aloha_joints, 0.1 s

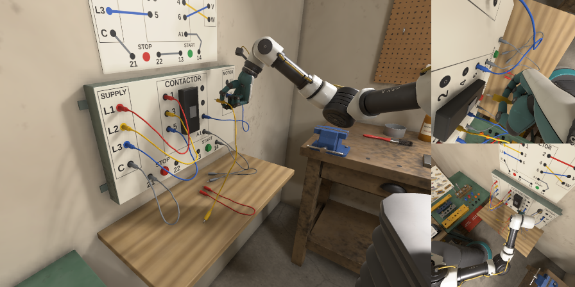R joints 37 56 91 68 -98 135, 537 -484 347, 69 59 -41, -14 -44 -89, 0, tips 18 37 105, 18 60 107, 6 45 62, -10 43 56, -22 42 51. Torso joints 448. Base. Camera 353 302 549, 23 -88 -41, -97 -24 -2
[0.638, 0.974, 1.584, 1.182, -1.707, 2.362, 0.00, 0.018, 0.037, 0.105, 0.018, 0.060, 0.107, 0.006, 0.045, 0.062, -0.010, 0.043, 0.056, -0.022, 0.042, 0.051, 0.448, 0.000, 0.000, 0.000]

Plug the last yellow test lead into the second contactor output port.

[0.734, 0.865, 1.444, 1.017, -1.763, 2.340, 0.00, 0.019, 0.045, 0.102, 0.019, 0.053, 0.104, 0.006, 0.044, 0.063, -0.010, 0.043, 0.056, -0.021, 0.041, 0.051, 0.448, 0.000, 0.000, 0.000]
